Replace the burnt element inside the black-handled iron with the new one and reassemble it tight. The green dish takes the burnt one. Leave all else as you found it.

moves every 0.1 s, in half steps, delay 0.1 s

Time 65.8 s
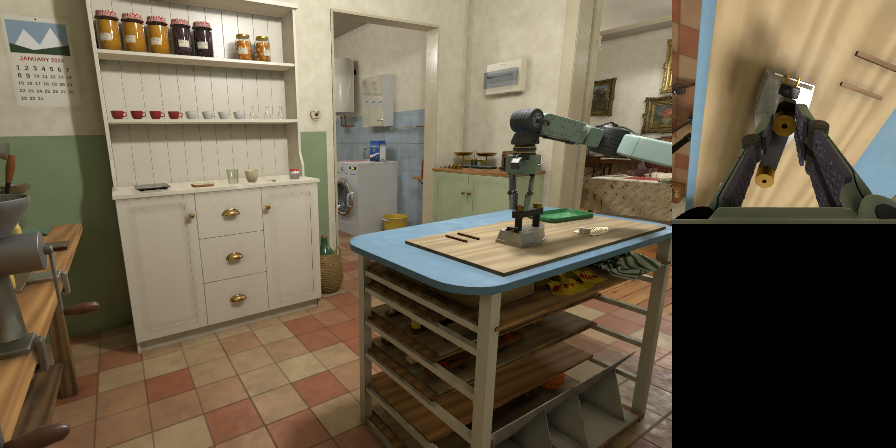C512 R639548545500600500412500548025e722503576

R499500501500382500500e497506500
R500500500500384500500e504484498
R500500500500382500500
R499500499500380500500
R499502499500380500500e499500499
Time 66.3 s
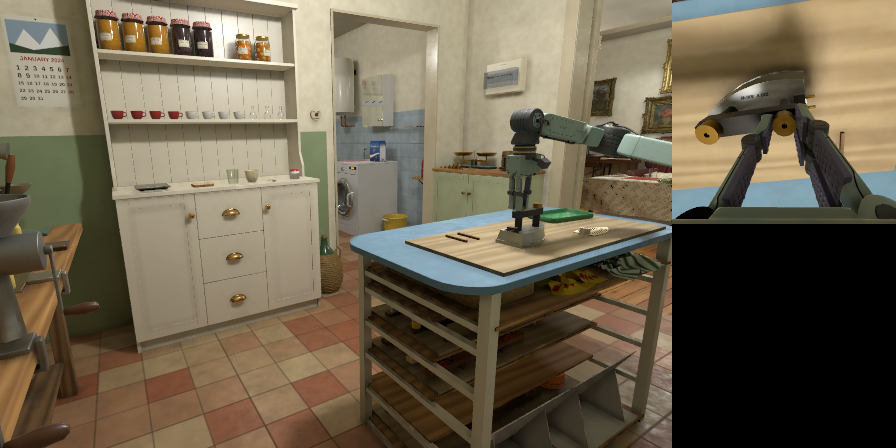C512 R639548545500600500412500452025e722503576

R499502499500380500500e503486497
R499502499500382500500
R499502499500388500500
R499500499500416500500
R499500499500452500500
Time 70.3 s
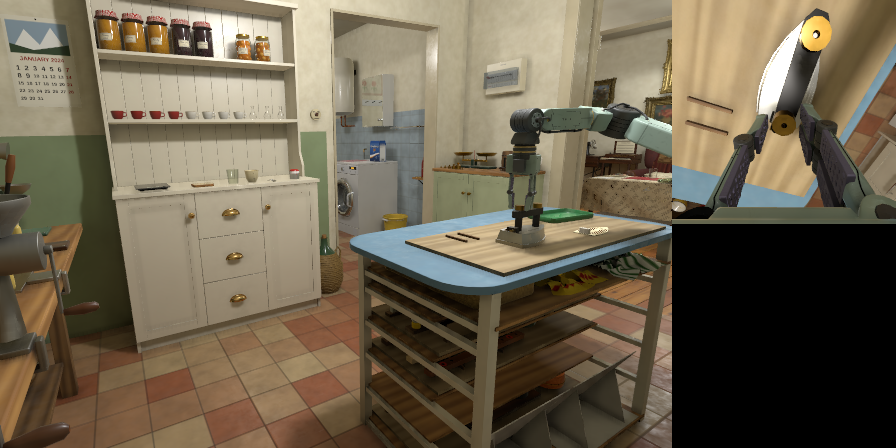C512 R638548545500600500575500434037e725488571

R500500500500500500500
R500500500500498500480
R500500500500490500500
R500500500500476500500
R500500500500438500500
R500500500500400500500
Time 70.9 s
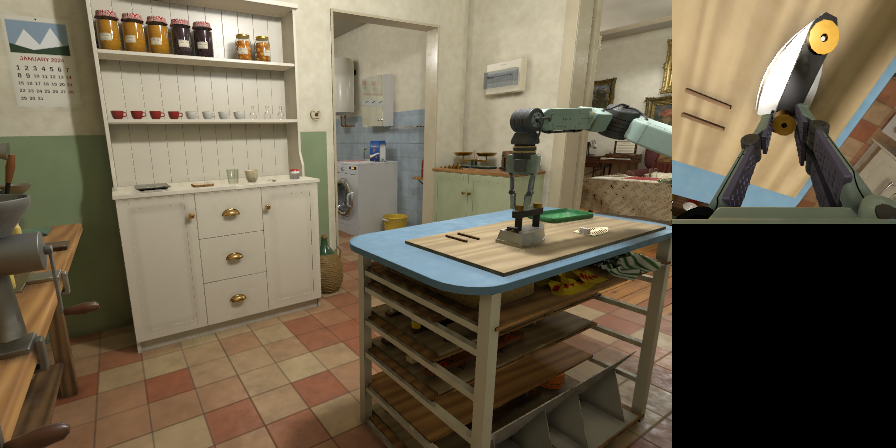C512 R638547545500600500588500453025e724489572

R500500500500386500500
R500500500500384500500
R500500500500380500500
R500500500500384500500
R500500500501384499500e492530506
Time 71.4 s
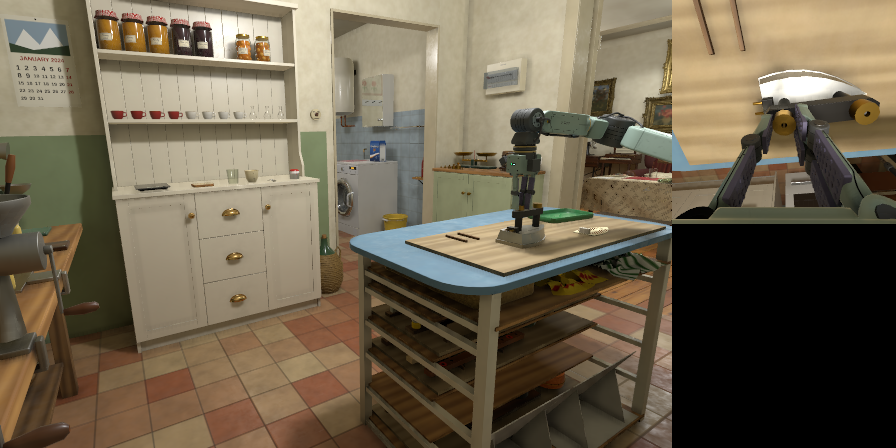C512 R639547544500600500582500558025e723497574

R500502500501382499500
R500502500500382500500
R500502500500380500500
R500502500501382499500
R500502500501380499500e497504500
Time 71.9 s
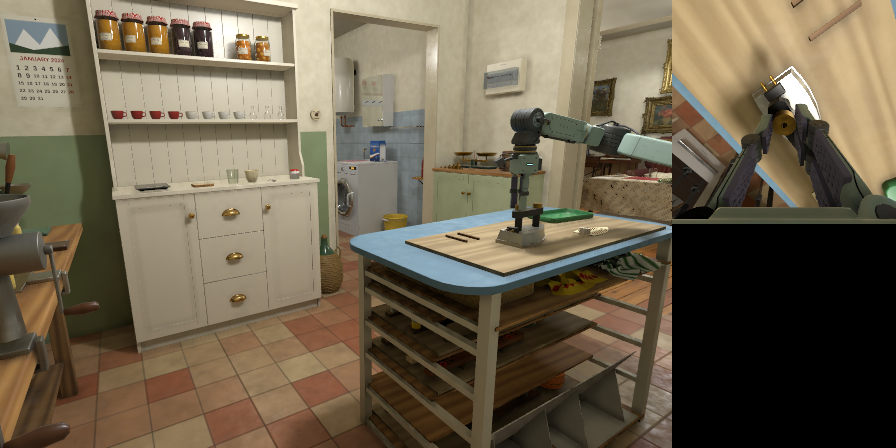C512 R639547545500600500483500599025e722503576

R500502500500384500500e501490499
R500502500500382500500
R499502499500382500500
R499502499500380500500e499496499
R499502499500380500500
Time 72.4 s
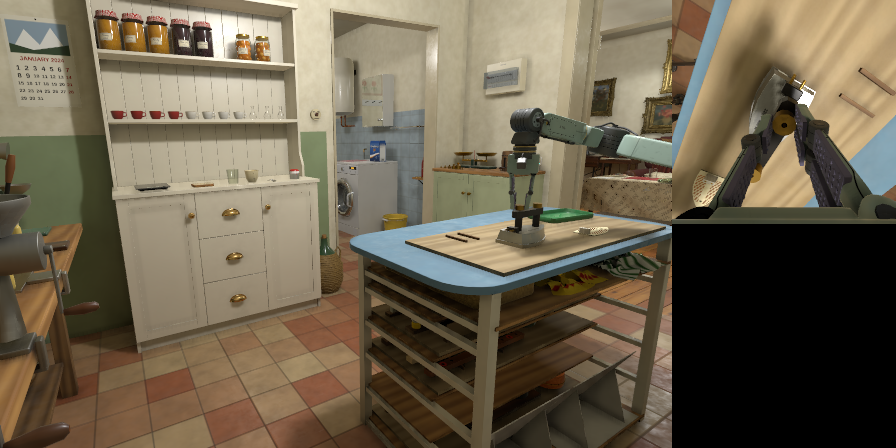C512 R639547545500600500404500528025e722503576

R500502500500384500500
R500502500500384500500e499508501
R500502500501382499500e503486497
R500502500501384499500
R500502500500384500500
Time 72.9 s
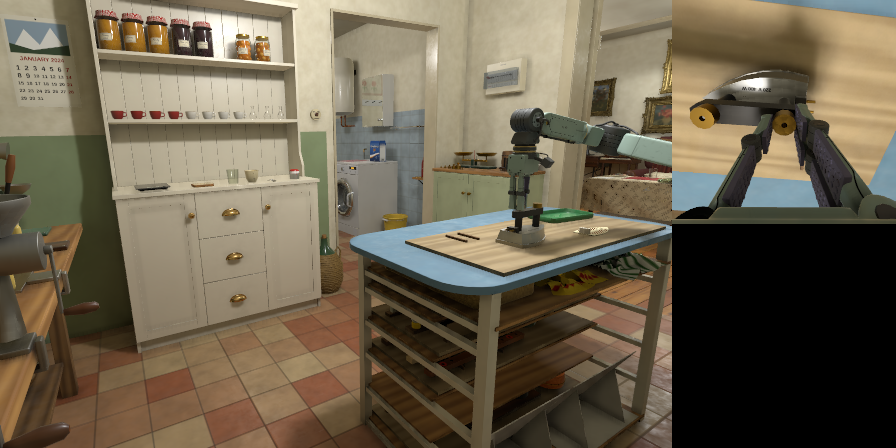C512 R639547545500600500431500427025e722503576

R500502500500380500500
R501502499500386500500
R500498500501416499500
R500496500501454499500
R500496500500480500500
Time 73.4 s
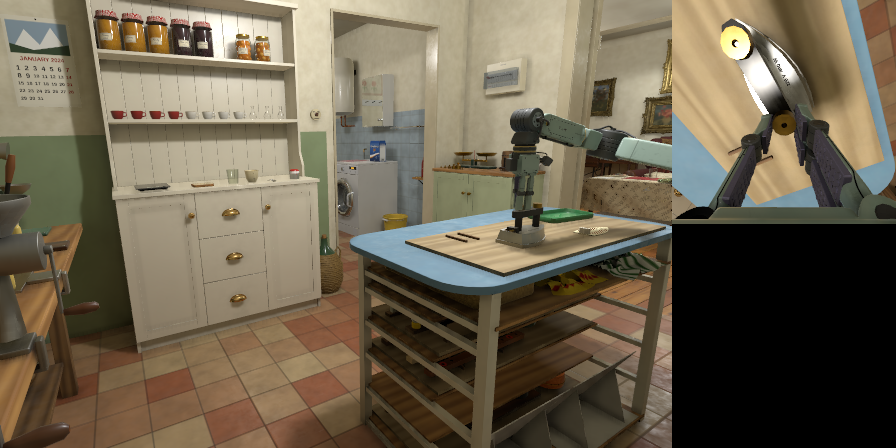C512 R638547545500600500508500400025e721506576

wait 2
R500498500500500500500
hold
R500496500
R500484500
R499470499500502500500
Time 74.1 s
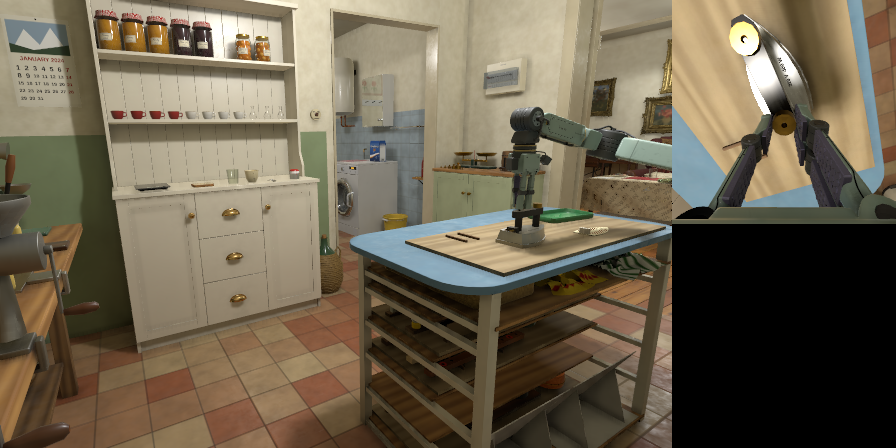C512 R639546545500600500513500401025e720506576

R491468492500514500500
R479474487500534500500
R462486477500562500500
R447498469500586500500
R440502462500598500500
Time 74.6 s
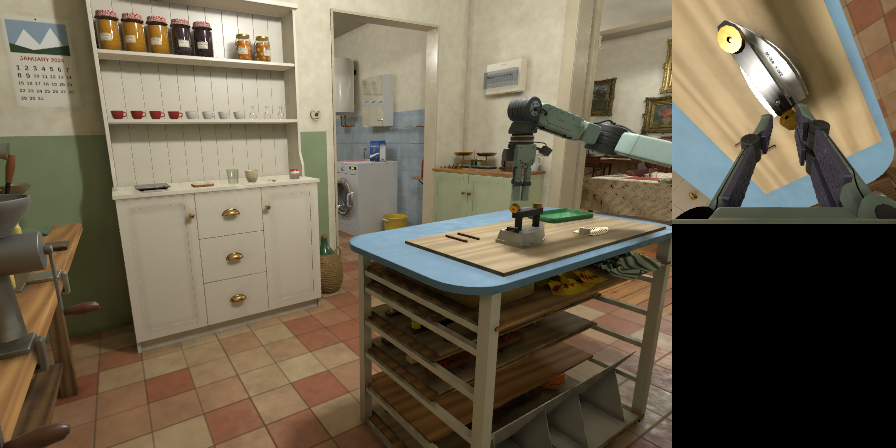C512 R632540541500600500477500403024e713500570

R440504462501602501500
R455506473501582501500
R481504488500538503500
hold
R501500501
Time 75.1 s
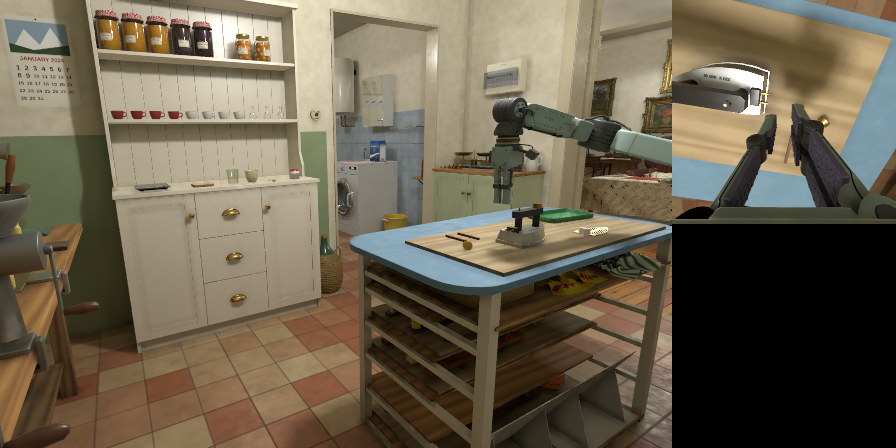C512 R621541534501600500423501436017e705498563

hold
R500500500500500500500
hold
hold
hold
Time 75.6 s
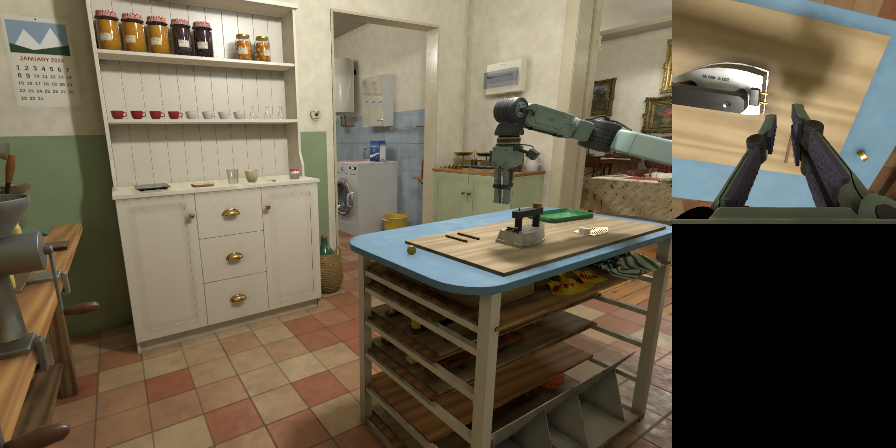C512 R622541534500600500423500436017e705498563

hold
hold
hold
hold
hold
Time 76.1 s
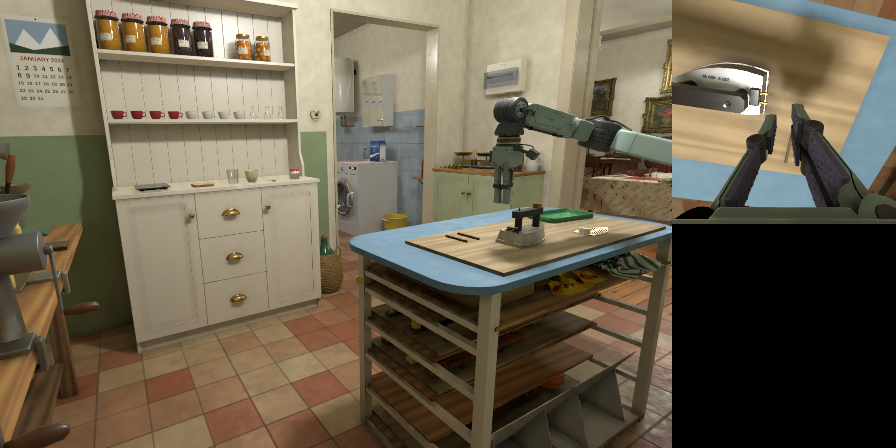C512 R622541534500600500423500436017e705498563

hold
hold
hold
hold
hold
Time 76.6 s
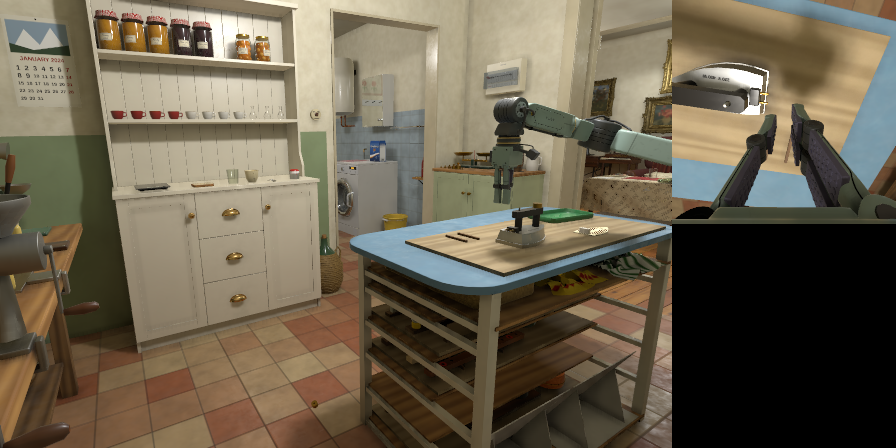C512 R622541534500600500423500436017e705498563

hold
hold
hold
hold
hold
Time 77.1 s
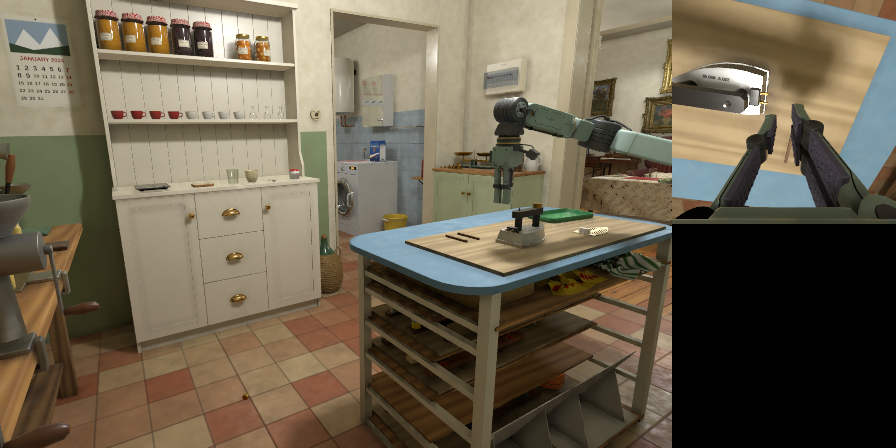C512 R622541534500600500423500436017e705498563

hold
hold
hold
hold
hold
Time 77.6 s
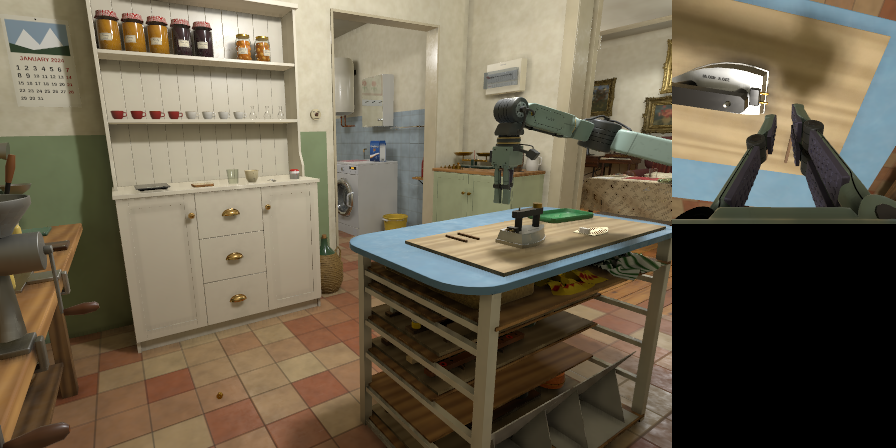C512 R622541534500600500423500436017e705498563

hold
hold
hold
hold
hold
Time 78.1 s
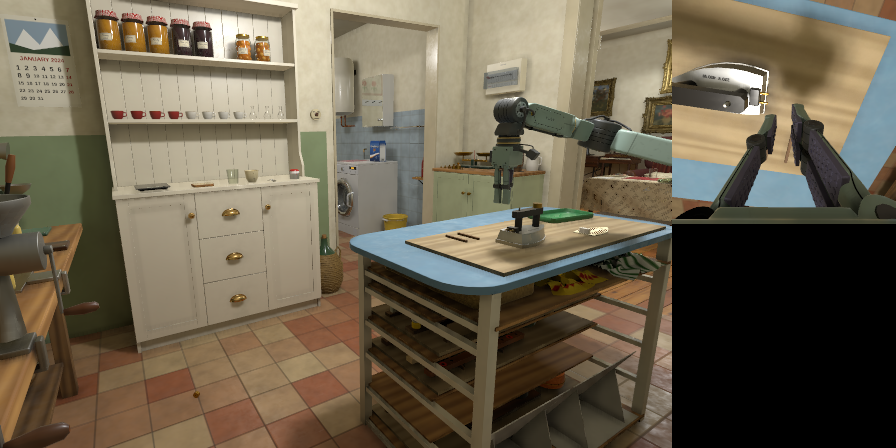C512 R622541534500600500423500436017e705498563

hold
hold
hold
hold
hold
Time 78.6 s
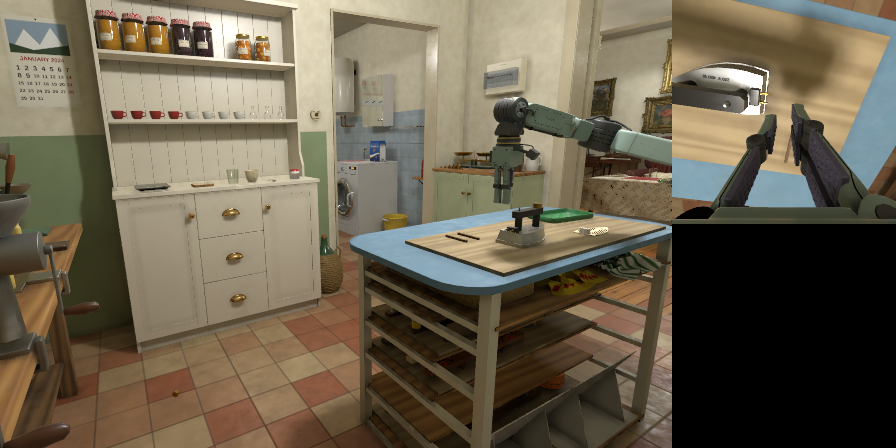C512 R622541534500600500423500436017e705498563

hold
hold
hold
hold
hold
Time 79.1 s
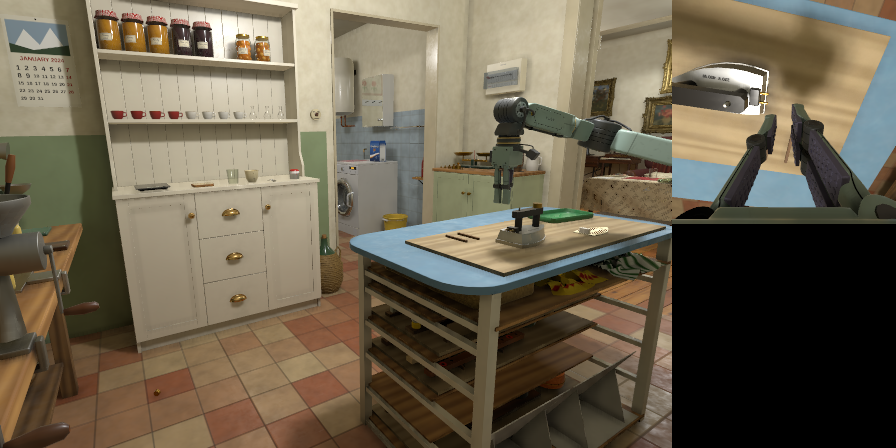C512 R622541534500600500423500436017e705498563

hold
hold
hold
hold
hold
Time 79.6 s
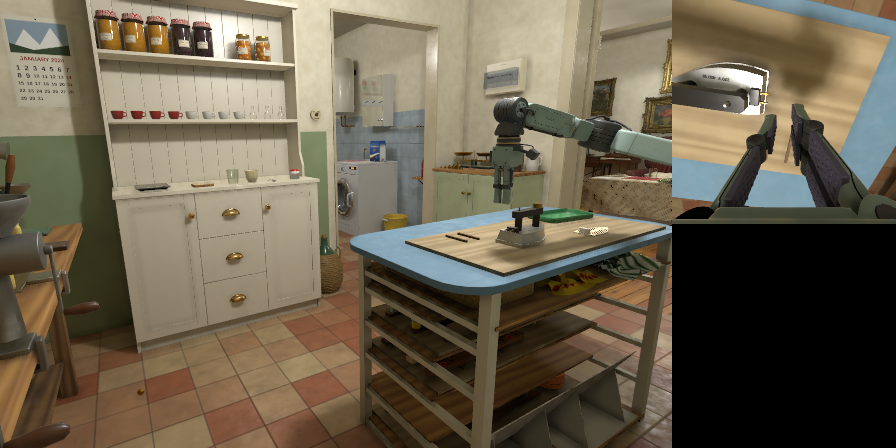C512 R622541534500600500423500436017e705498563

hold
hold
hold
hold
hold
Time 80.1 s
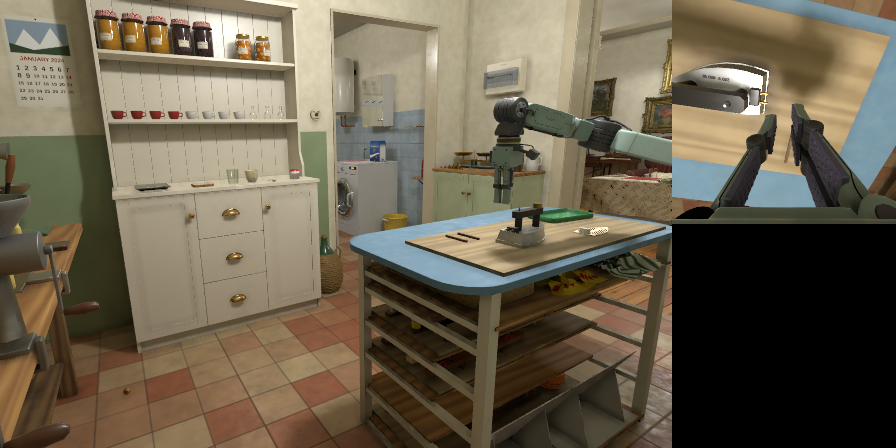C512 R622541534500600500423500436017e705498563

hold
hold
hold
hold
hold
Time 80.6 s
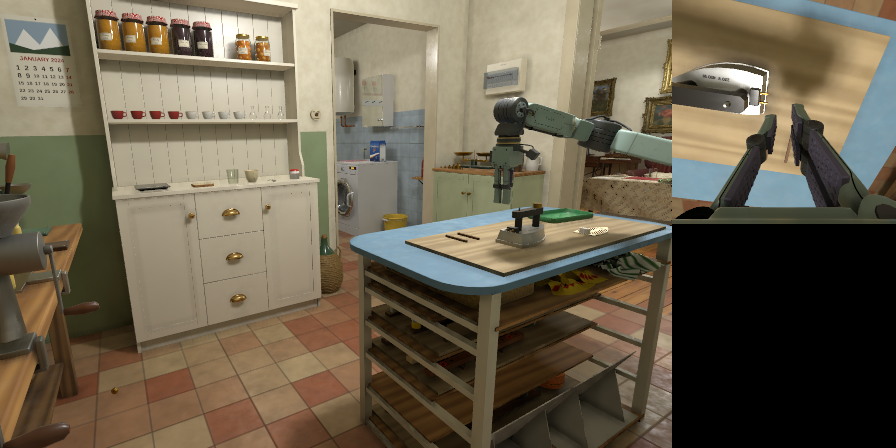C512 R622541534500600500423500436017e705498563

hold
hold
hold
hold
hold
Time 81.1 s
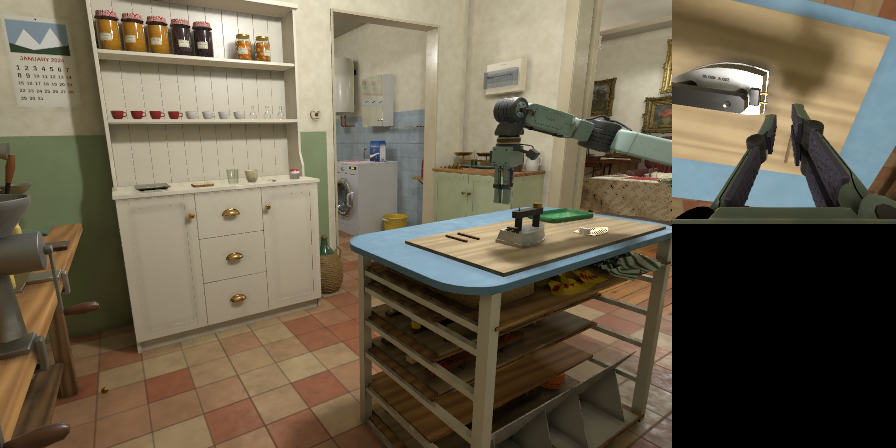C512 R622541534500600500423500436017e705498563

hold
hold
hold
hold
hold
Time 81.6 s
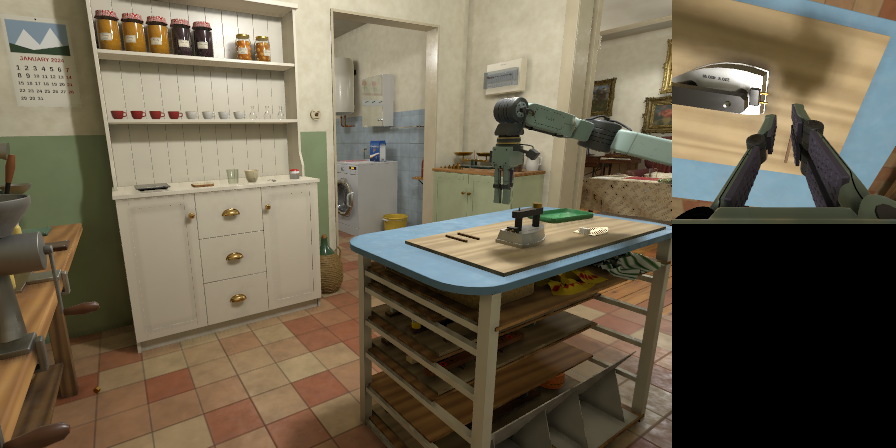C512 R622541534500600500423500436017e705498563

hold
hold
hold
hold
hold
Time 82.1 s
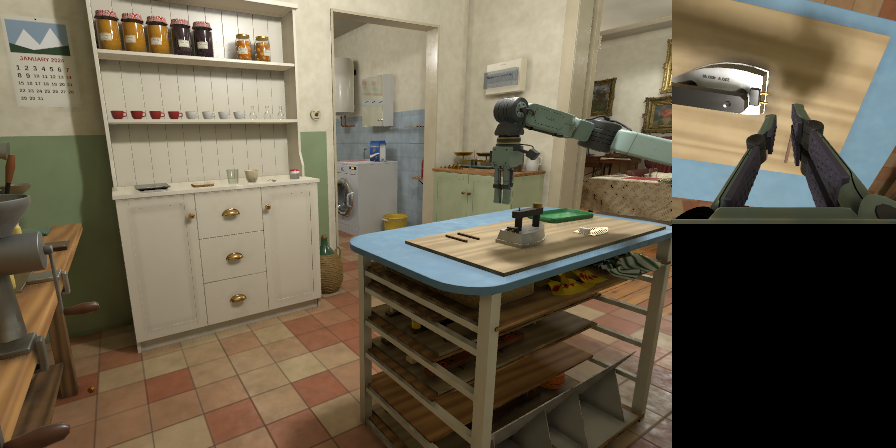C512 R622541534500600500423500436017e705498563

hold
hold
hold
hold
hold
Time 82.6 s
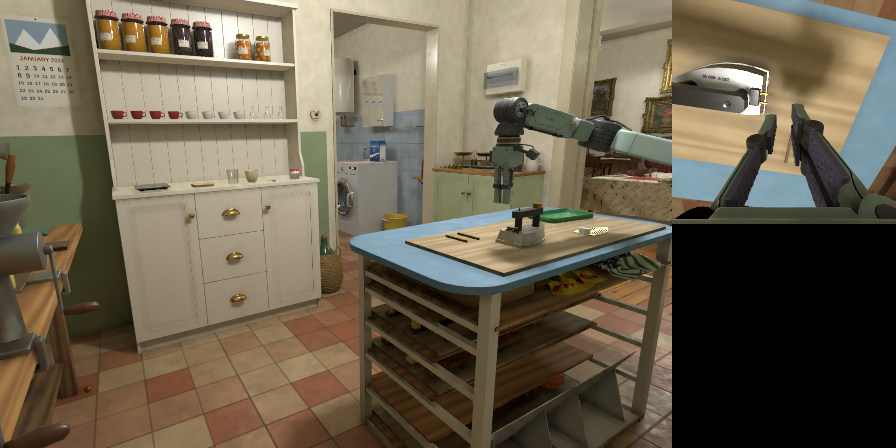C512 R622541534500600500423500436017e705498563

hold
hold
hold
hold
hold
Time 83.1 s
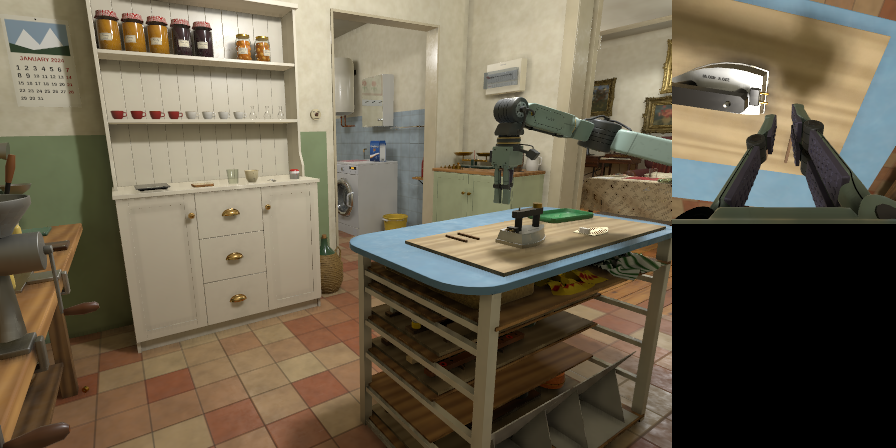C512 R622541534500600500423500436017e705498563

hold
R491486486500514506540
R480472469501532511540
R470454449501550520540
R461442436499562526540
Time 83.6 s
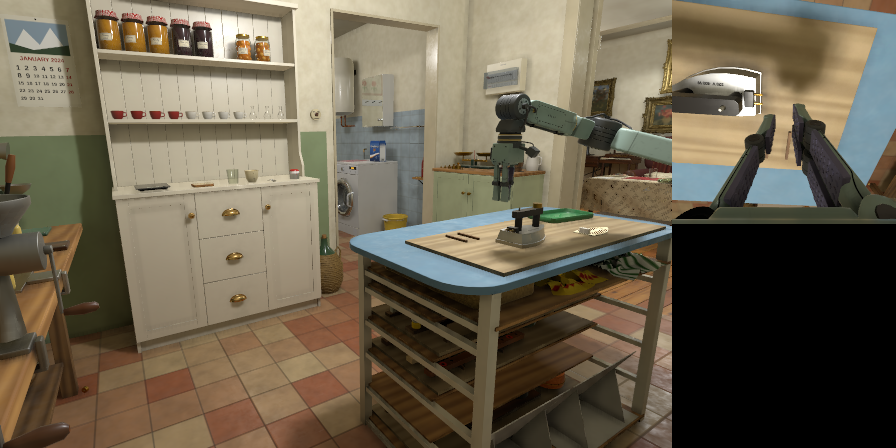C512 R619538531496600500416497445023e704496562

R456434429495570530540
R455432427490572532540e484470467
R456434429488570532540e477486466
R456434429483568531540e468500464
R456432429479568532540e471494461
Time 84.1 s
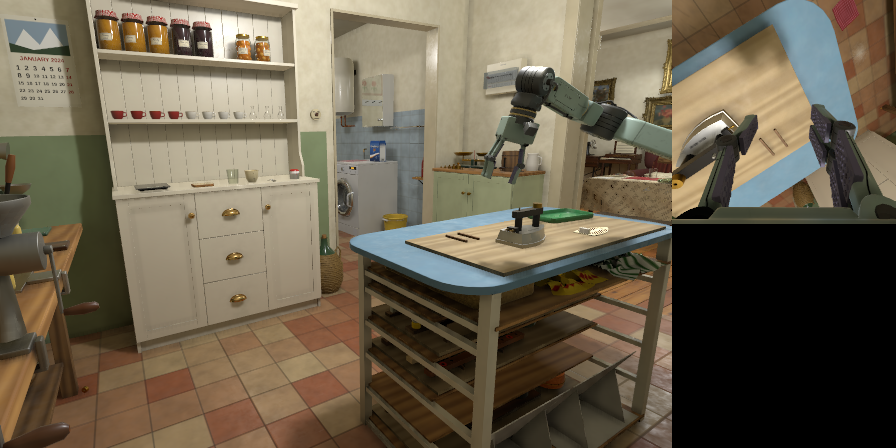C512 R607519510469595506406468513070e698488550

R456432429475568534540e469494456
R456432429474564535536e469496454
R456434429471564536500e470494449
R457436432466560534500e469498445
R456434429462558536500e471498442
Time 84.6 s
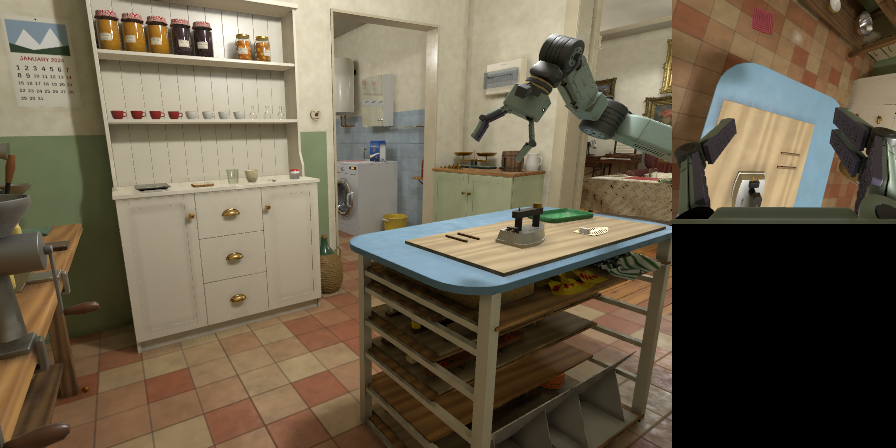C512 R595500491446583511446455571114e689486536

R455432427460556539500e472498438
R456430429458554541500e469504432
R456432429455550538500e475500429
R460438434455544535500e482496433
R469448445462536530500e491490444
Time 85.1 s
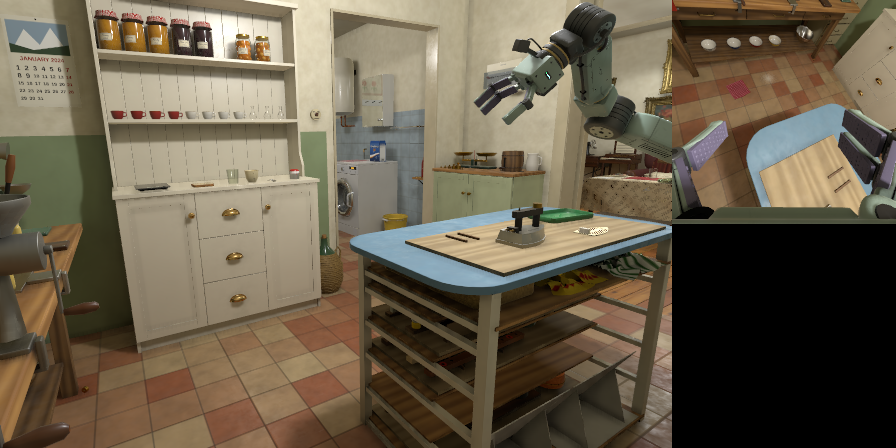C512 R583481471426566514503481598119e682485517

R478464462473524524500e494494462
R488482481485512514500
hold
hold
hold
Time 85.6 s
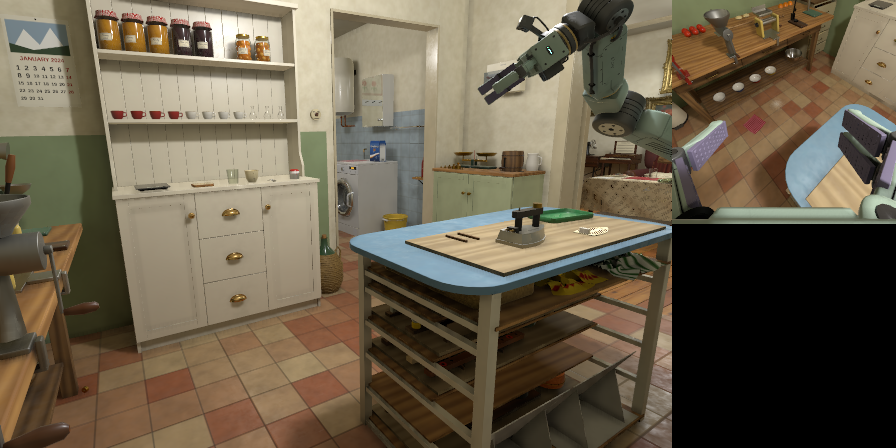C512 R579475464420558516519500598119e681485511

R516504515500502500500
R534510531
R552514550500504497500
R569520561500506494500
R579522568498508496500
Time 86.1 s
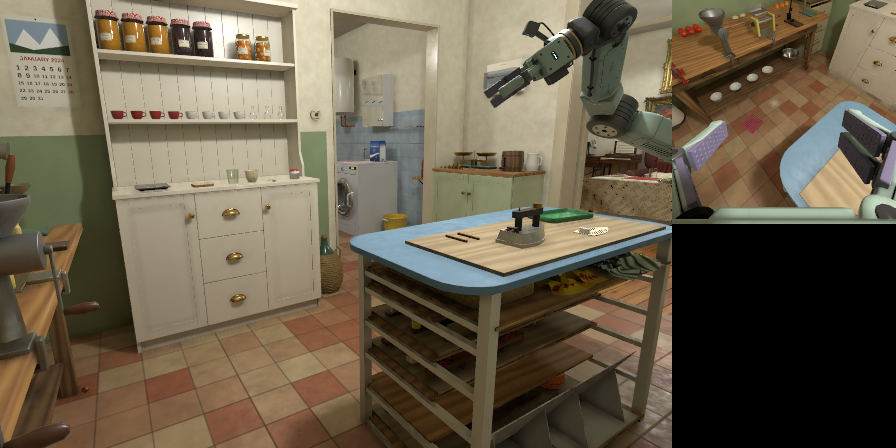C512 R588477472421558518522500598119e685486526

R580520569498508496500
R580522572500508494500
R579522571498508493500e535520575
R580522569498508493500e538520569
R582522571500508494500e543520568
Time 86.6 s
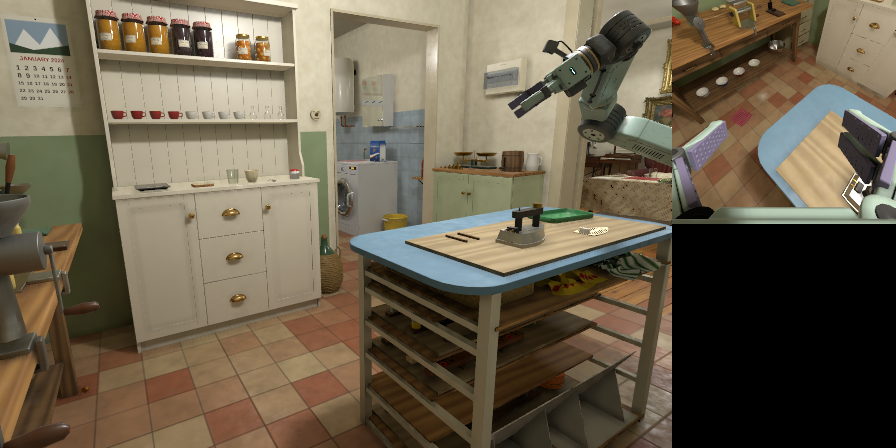C512 R609483491423561522529501596119e695490548

R579520571500508494500e558504568
R579522571500508494500e570494568
R582522571500508494500e582490568
R582524571500508494500e588492563
R579520568498508496500e594492557
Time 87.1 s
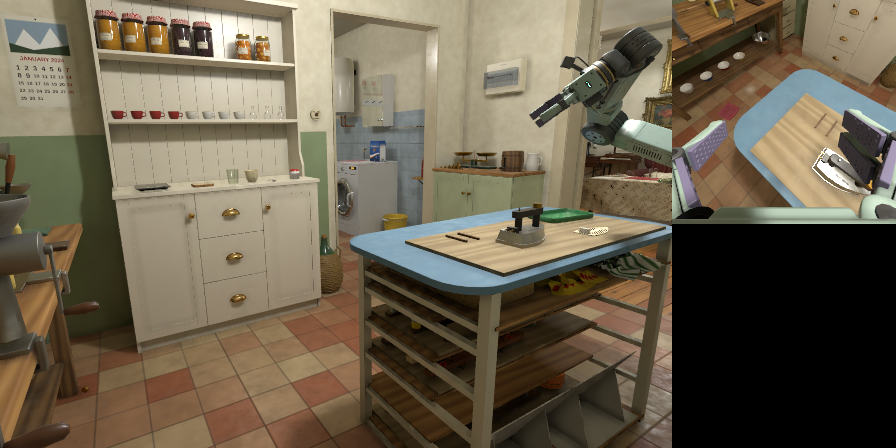C512 R631489510427563527535501594119e715491567

R580522569498508496500e598496553
R582522571500508494500e596506549
R580522572500508494500e607504542
R579522571500508494500e608508535
R580520569498508496500e618508527
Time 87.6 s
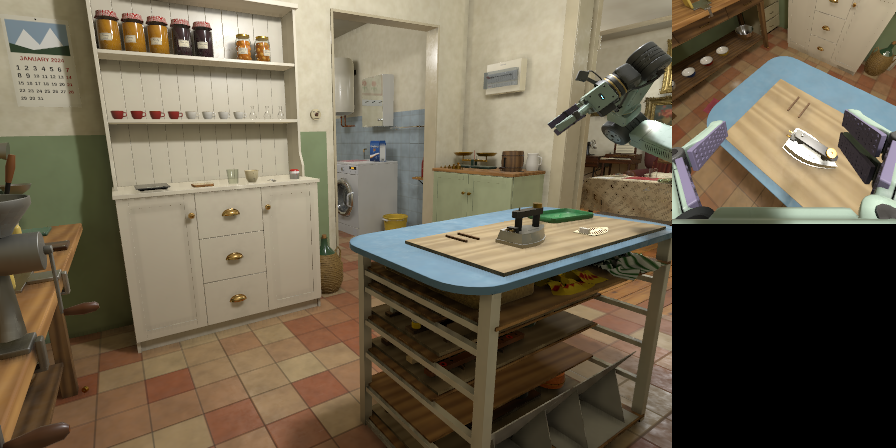C512 R653494529431565532542501591119e743492580

R580520569498508496500e615518522
R577520567500508497500e611522514
R560516553500508497500e595514505
R542512537e566510498
R521506519500502497500
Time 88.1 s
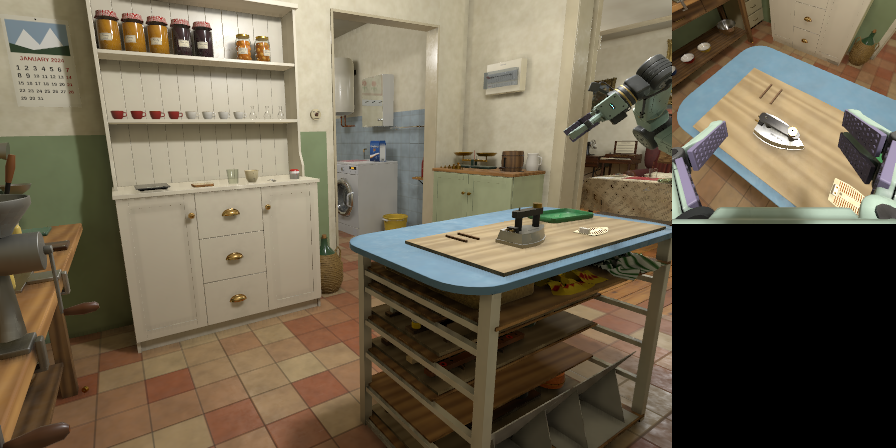C512 R671499544434566536548500588119e767496583

R506502505
hold
hold
hold
B501501500
B502503500
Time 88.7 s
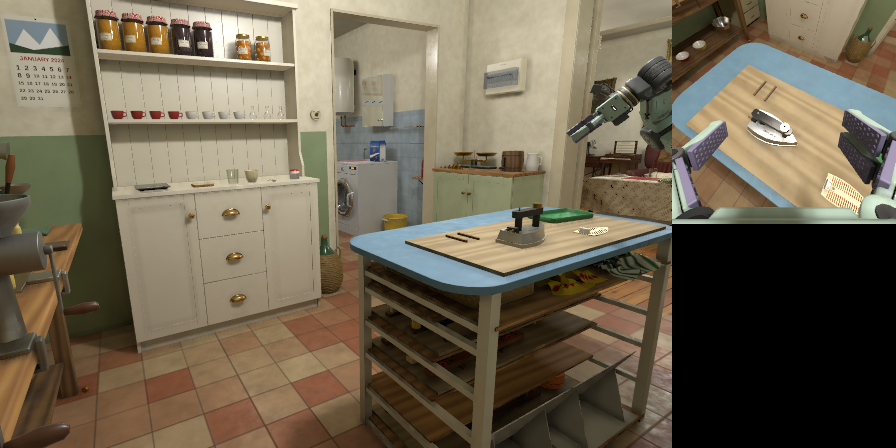C512 R674500547435567536548500588119e771497583

B503506500
B505508500
B507510500
B508512500
B509515500
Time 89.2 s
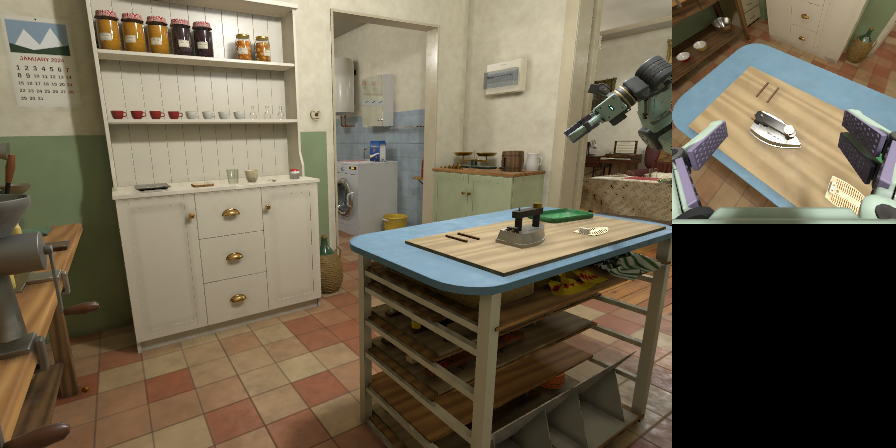C512 R670500545435567536548500588119e766497581

B511518500
B513520499
B514521499
B515523500
B516525500
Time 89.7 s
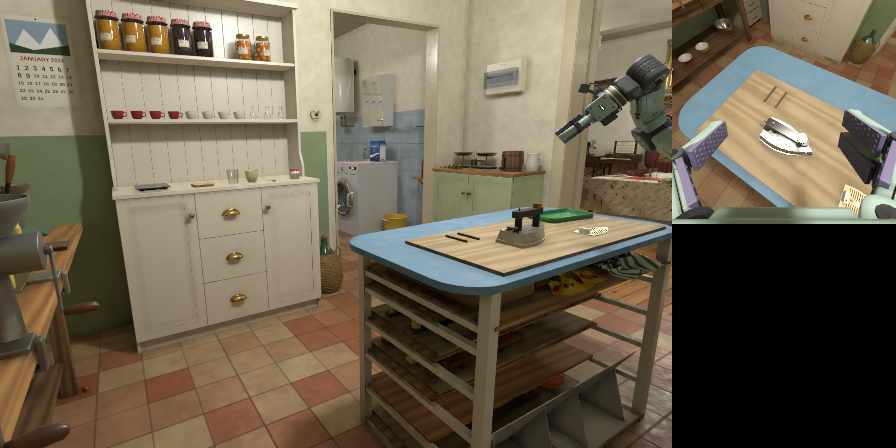C512 R660500540435567536549500587119e757497576

B517527500
B518528500
B519531500
B521533499
B522534499
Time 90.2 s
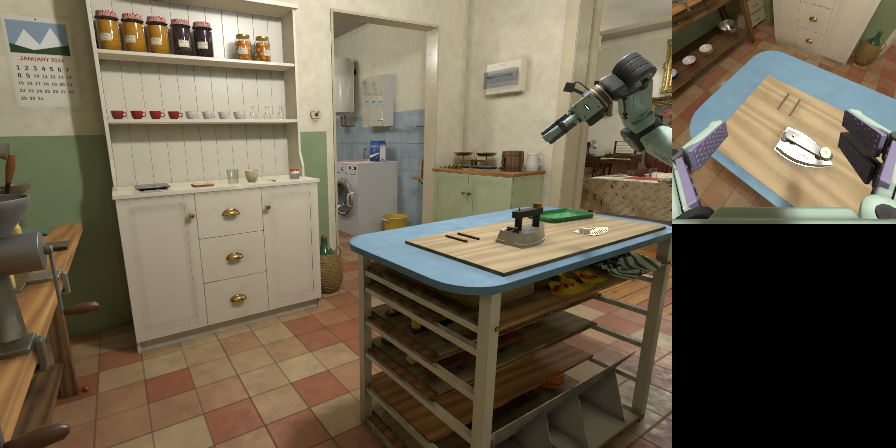C512 R643500530435567536549500587119e738497565

B523536499
B524537500
B524539500
B524539500
B526540499
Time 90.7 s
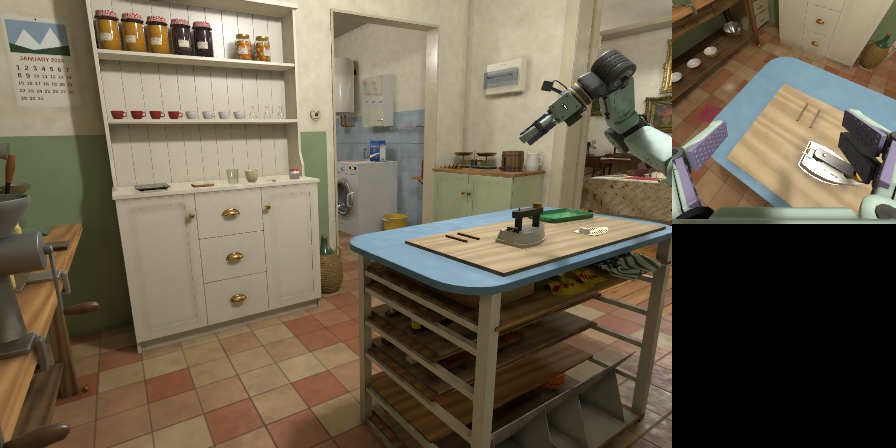C512 R622500519435567536549500587119e717497553

B527541499
B528543500
B527544500
B527544499
B529545499
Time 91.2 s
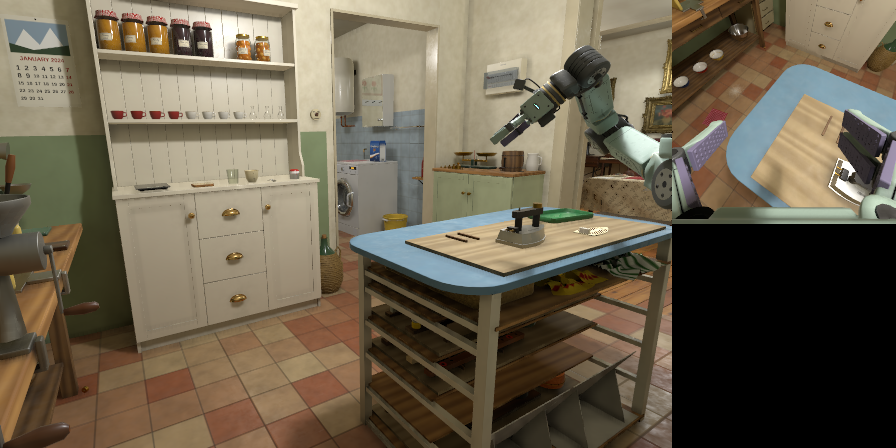C512 R600500507435567536549500587119e697497543

B529544500
B529544500
B529546499
B529546499
B529546500
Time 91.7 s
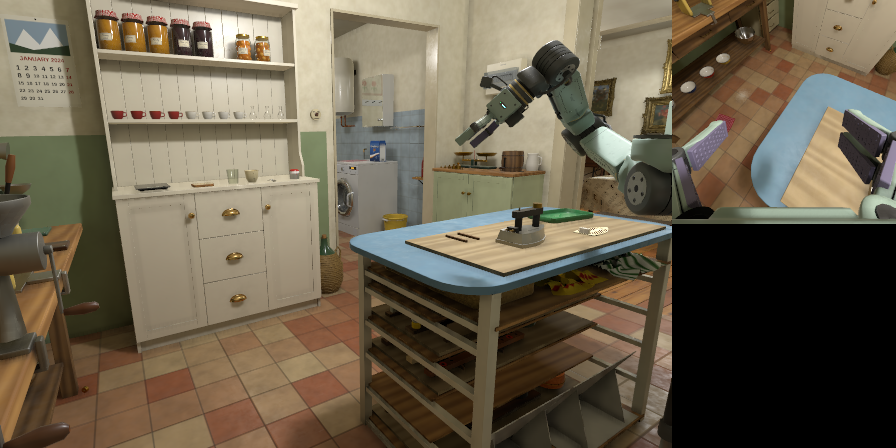C512 R572500492435567537549500587119e666497527

B529546500
B529546499
B529545499
B528544500
B528544500
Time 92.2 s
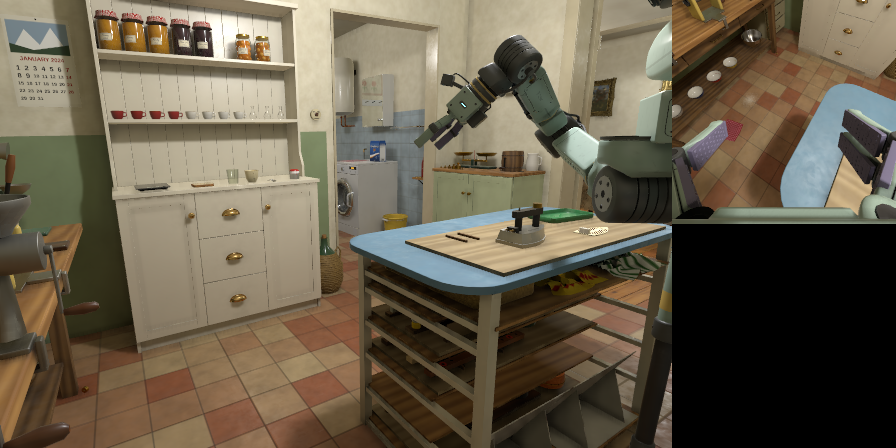C512 R548500480435567537549500587119e646497515

B527543499
B527541499
B526540500
B526540500
B524539499
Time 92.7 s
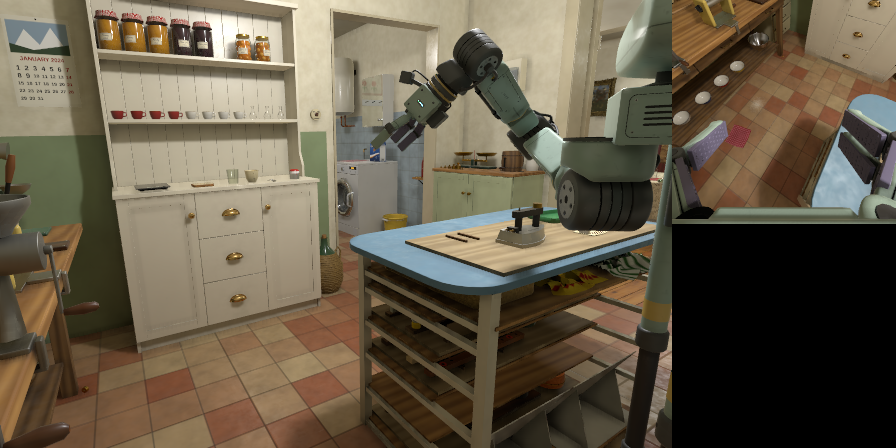C512 R524500467435567537549500587119e621497502

B524538499
B523536500
B523535500
B521533500
B520531499
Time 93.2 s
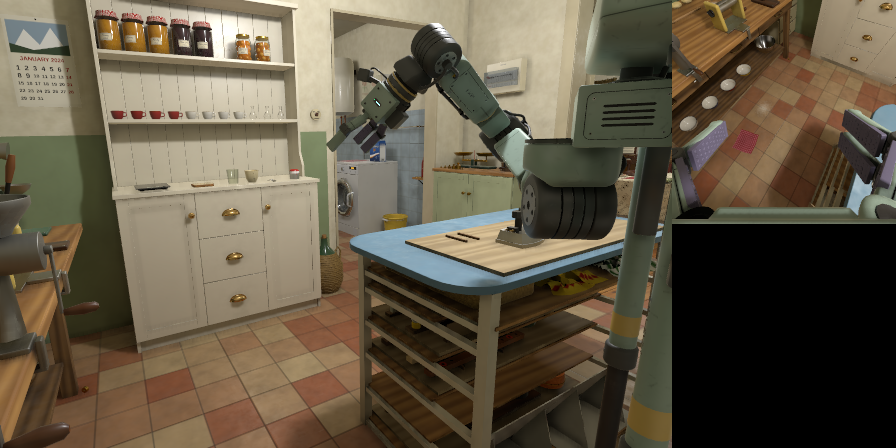C512 R502500456435567537550500587119e599497491

B519530499
B517528500
B517527500
B516525500
B515523500
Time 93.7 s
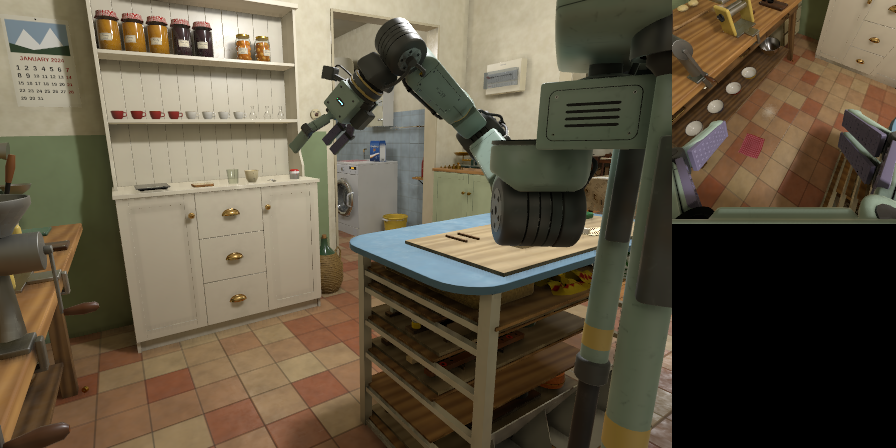C512 R485500447435567537550500587119e583497482

B513521500
B511518500
B510516500
B509514499
B508512499
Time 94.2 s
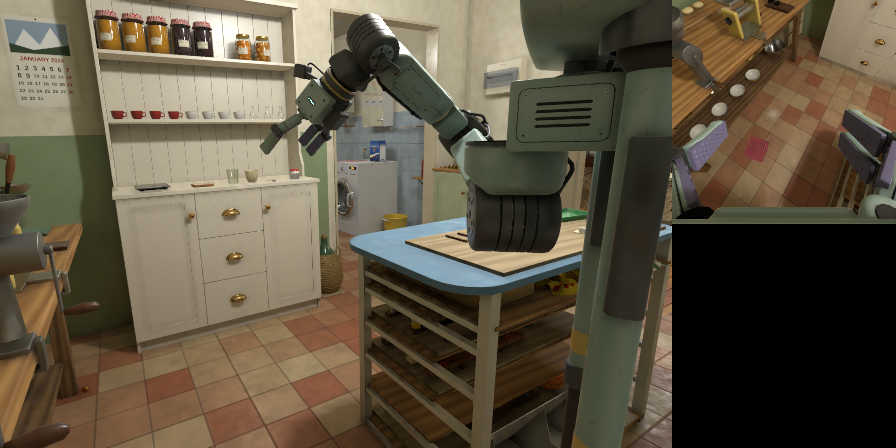C512 R473500441435567537550500587119e570497475

B506509500
B504507500
B503505500
hold
B502501499
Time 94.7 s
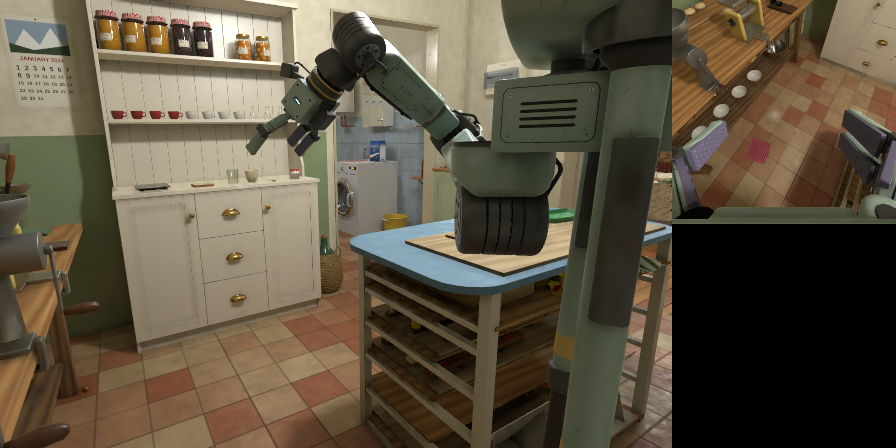C512 R469500438435567537550500587119e566497473

B507503495
B516507489
B524511483
B532514477
B539517472
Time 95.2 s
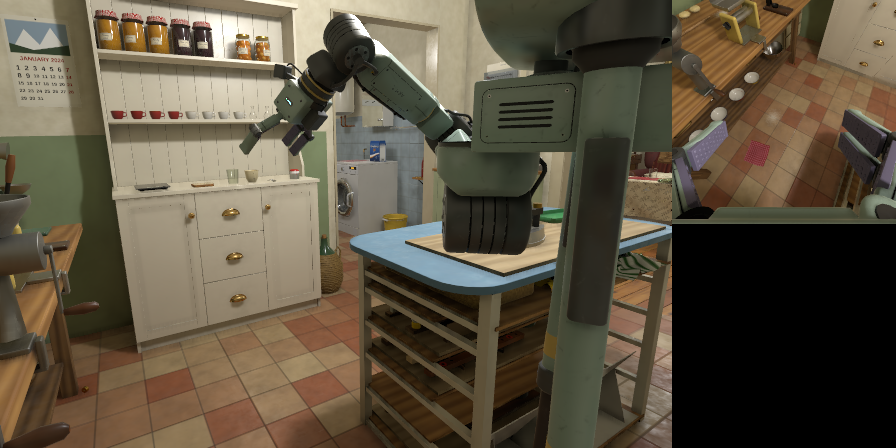C512 R463500445437567540553500585119e561497476

B545519467
B550521463
B556523459
B559525458
B562526455
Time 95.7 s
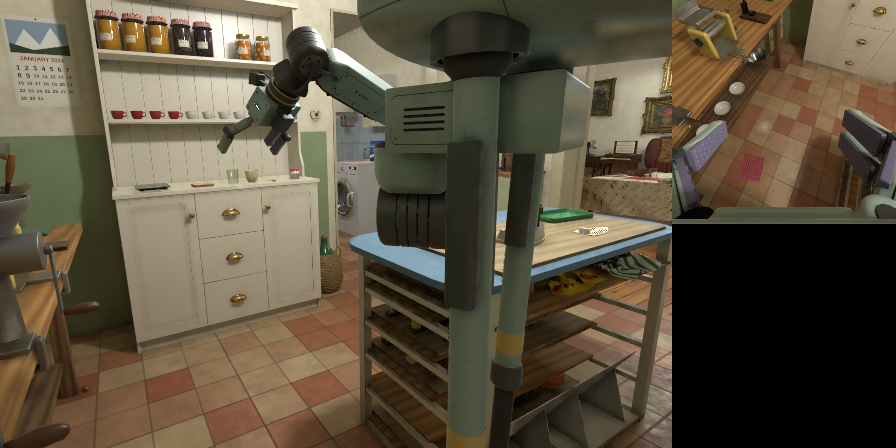C512 R449500465442567547563500578119e551497484

B563526454
B564526453
B563526454
B562525455
B559524457
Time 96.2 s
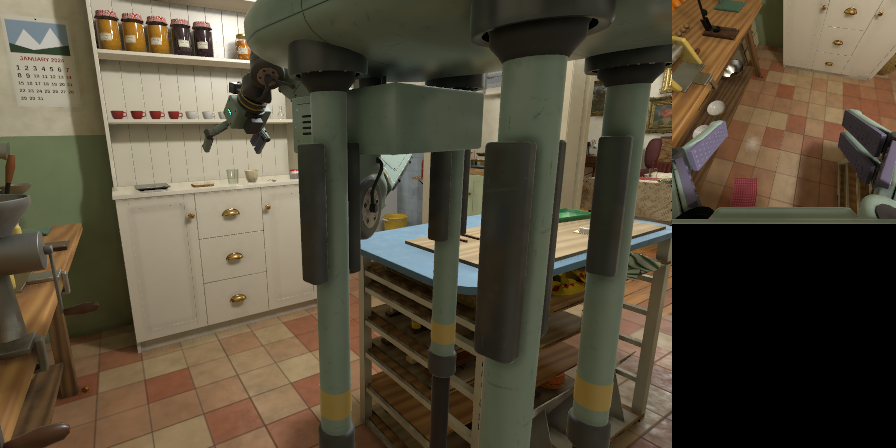C512 R431500500452567557577500564119e534497501

B556523459
B551521463
B546519467
B539517472
B532514477
